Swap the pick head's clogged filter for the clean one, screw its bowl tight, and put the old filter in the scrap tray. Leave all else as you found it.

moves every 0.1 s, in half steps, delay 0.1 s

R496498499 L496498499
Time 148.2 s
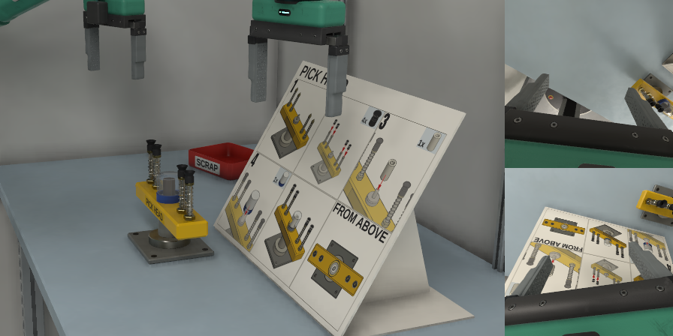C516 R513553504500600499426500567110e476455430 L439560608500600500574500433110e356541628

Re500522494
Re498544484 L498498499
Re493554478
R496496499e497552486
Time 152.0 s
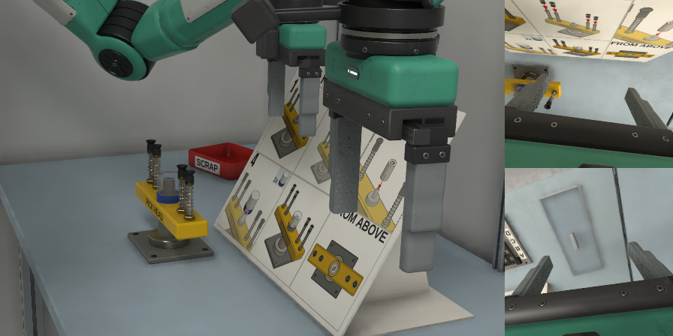C516 R523553389499600499470500596110e449471339 L512560515500600500530500405110e451541574

hold
hold
L497498503
hold
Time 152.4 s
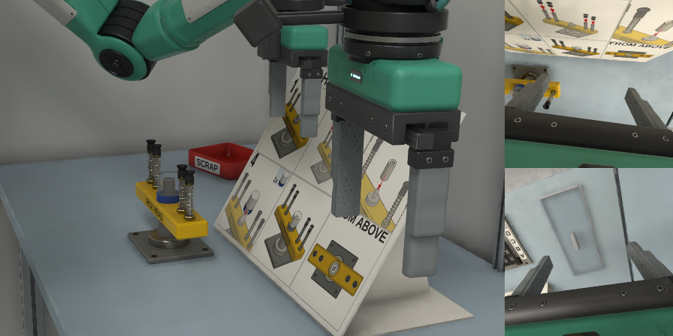C516 R523553389499600499470500596110e450471339 L512560515500600500530500405110e451541574

Re502510501 L498496499e511494506
Le513494511
Re500516500 Le513498511
Re498518499 Le515498510
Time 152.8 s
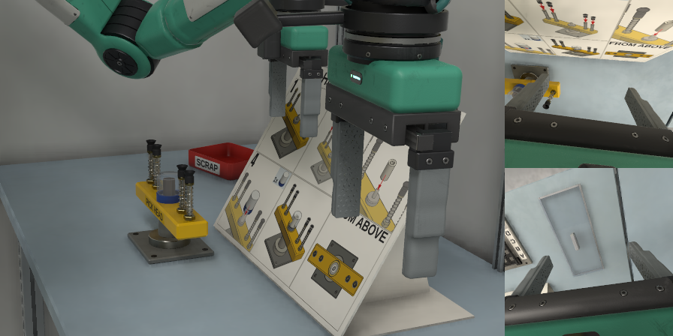C516 R523553389499600499470500596110e449472339 L513560515500600500530500405110e453541576

R496494500e498522499 Le517500511
Re498526499 Le520500514
Re498528499 Le522498515
Re498532499 Le523500513
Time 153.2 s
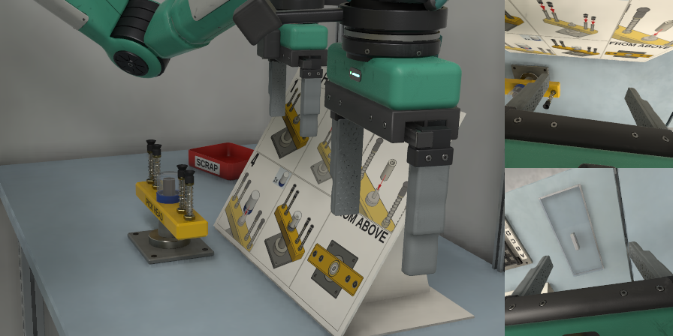C516 R523553388499600499470500596110e448476339 L512560515500600500530501405110e456541580

Re498534499 Le523500513
Re498538499 Le523500513
Re498540499 Le523500513
Re498542499 Le522500510
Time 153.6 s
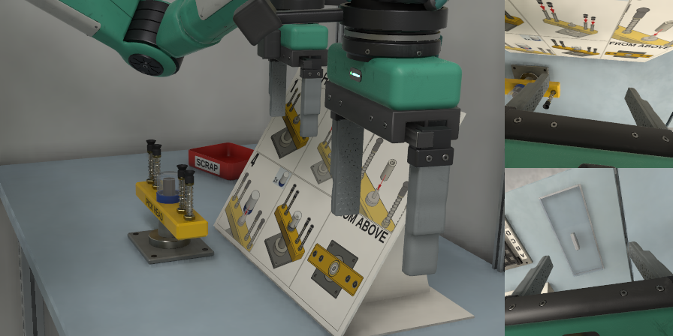C516 R523553389499600499470500596110e447482338 L513560515500600500530500405110e461541583

Re498542499 Le520500510
Re500542500 Le520498510
R495498502e500546500 Le518500509
Re502548501 Le517500506
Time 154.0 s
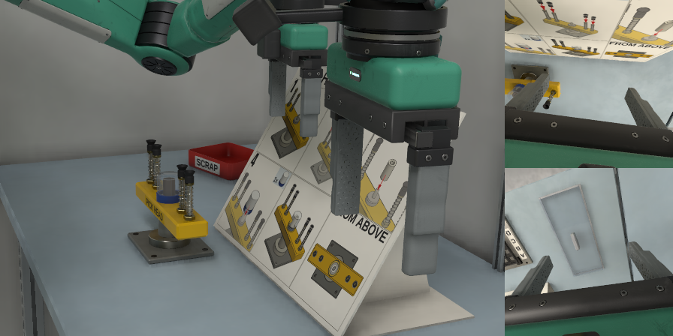C516 R523553389499600499471500596110e445490338 L513560515500600500530500405110e465541586

Re502546501 Le515500506
Re504546501 Le515500506
Re506552500 Le513502505
Re506552500 Le512504502
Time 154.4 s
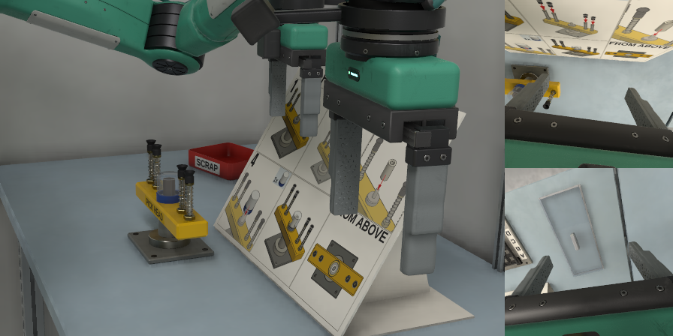C516 R523553389499600499471500596110e445499338 L513560515500600500530500405110e467542587

Re508550501 Le512504502
R496500500e508546501 L495500502e510504502
Re508540501 Le506502500
Re508532501 Le504500500
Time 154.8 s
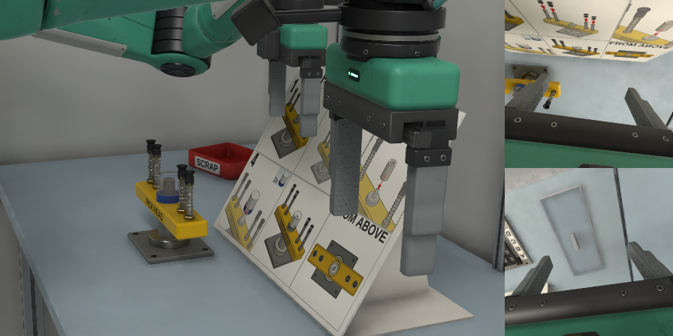C516 R523553389499600500471500596110e446507338 L512560515500600500530500405110e469543588

Re508528501 L497500501e504500500
R497500501 Le505500498
R497500501
hold
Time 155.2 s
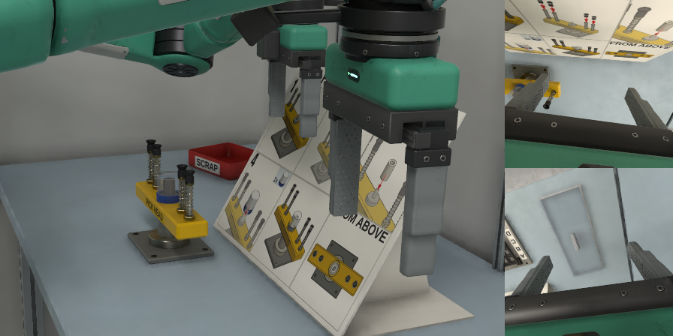C516 R523553389499600499471500596110e446511338 L512560515500600500530500405110e470543588

hold
hold
R485502533500506500497 L489502530e488486536
R474506567500512500492 L480504563e477460572
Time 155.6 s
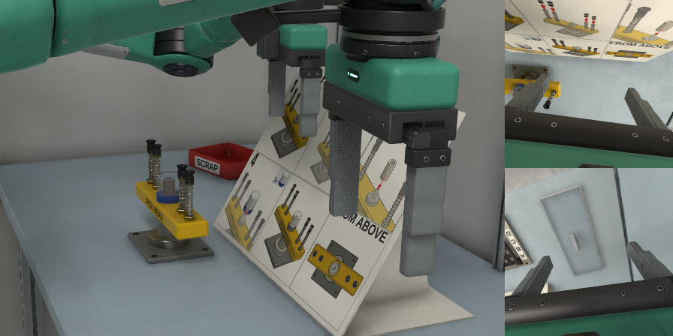C516 R522553390499600500472500596107e447512338 L512561517500600500530500405110e469541591

R464510600500518500500 L472506596e457440608
R458512615500522500496 L464506611e443420617
R456514620500524500500 L461508618e427420618
R458514621500524500495e589580553 L462508616e426458600
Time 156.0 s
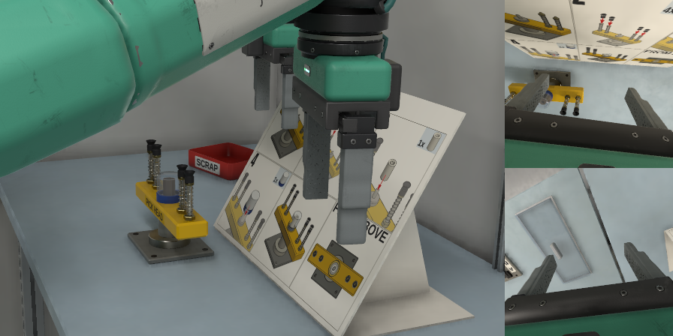C516 R515556414500600499487501599098e461529344 L505562539500600500530500405110e457526615

R458514621500524500500e589546558 L462508616e420494585
R457512623502524501495e588518561 L461508618e414506579
R455512624502524501500e588502566 L461508618
R455512624502526501495e590486573 L461510618
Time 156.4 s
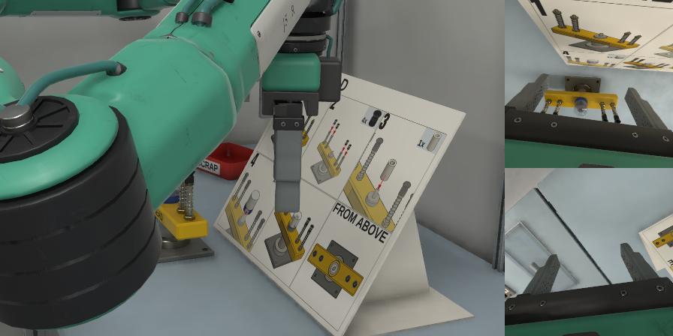C516 R505560443500600500508500600083e479535357 L497565567500600500530500405110e438526633

R456514622502526501500e589474581 L462510616
R456514620502524501496e586470588 L463508614
R456514620502524501500e585472603 L466506607
R456514620500524500495e582486617 L468506595
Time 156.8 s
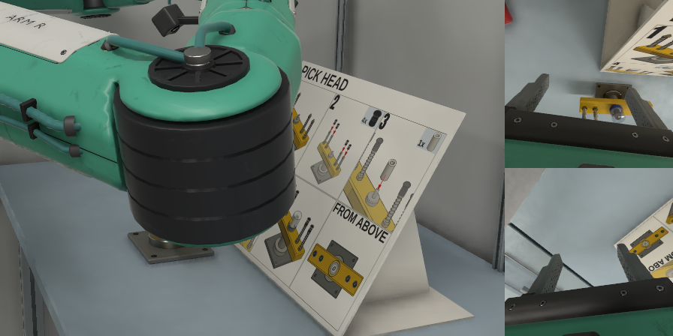C516 R497563466500600500523500597079e499529376 L490566588500600500530500405110e418526645

R457514623502524501500e573480622 L475506578
R457514623502526501495e564482629 L481504561
R456514620502526501500e552492633 L488502532
R456516620502524501496
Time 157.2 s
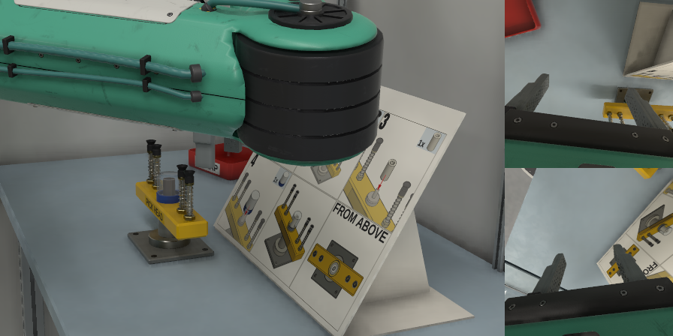C516 R487566495500600499543501590065e513525404 L486568601500600500530500405110e408526649

R456516620502524501500 L499498497
R456516620502524501495 L499500497
R459514619503524499500
R457514618503526499496
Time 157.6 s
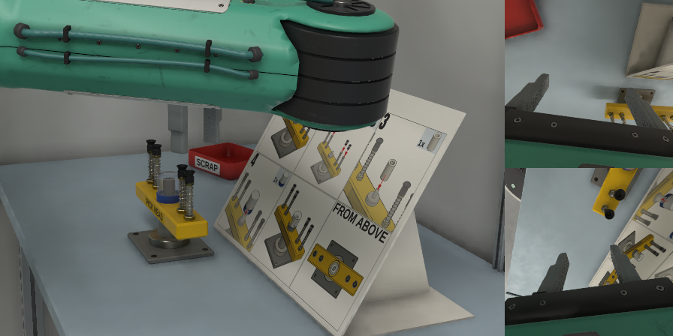C516 R480569518500600499556501583060e517527435 L486568602500600500530500405110e408526649

R458514617502524501500
R461514607502522501497
R467514592504520501500e480502591
R473514575504516500500e482502570
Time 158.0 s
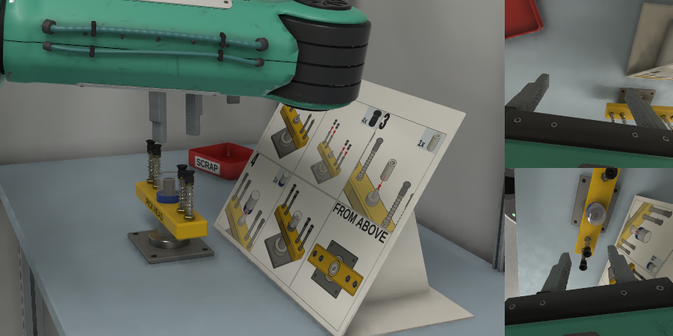C516 R471572541500600499569501572053e513528460 L486568602500600500530500405110e408526648

R483520549503510499500
R492522527502506501500
R497516507
R500506500502500501503
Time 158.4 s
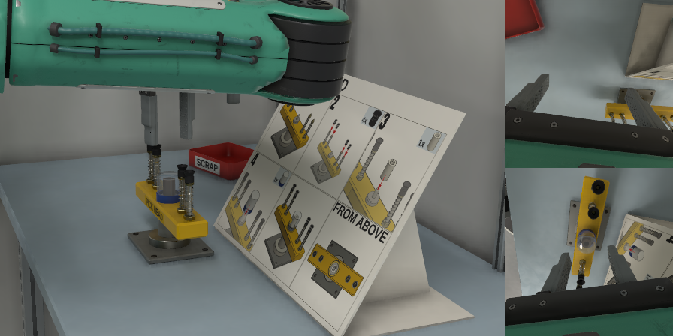C516 R469577549500600500573501568053e511530467 L486568602500600500530500405110e408527648

R499500497
R499498497500500500496
hold
hold
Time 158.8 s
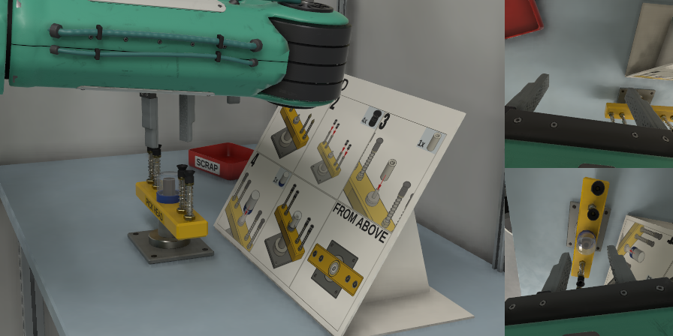C516 R469577549500600500573500568052e511530467 L486568601500600500530500405110e408527648

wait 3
R498498495 L498496495
R498498493
L498496495
hold
hold
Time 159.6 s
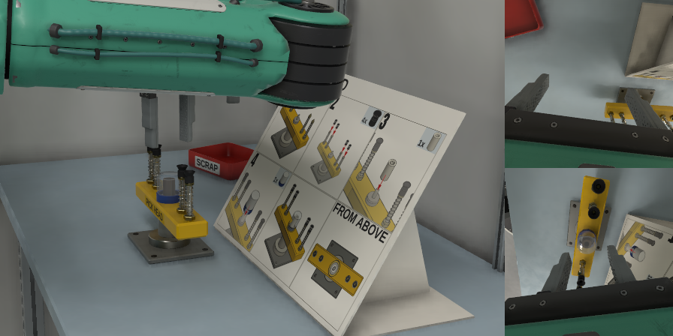C516 R469577549500600500573500568052e511530467 L486568601500600500530500405110e408527648

R498528493
R498556489
R498566489
R499562491
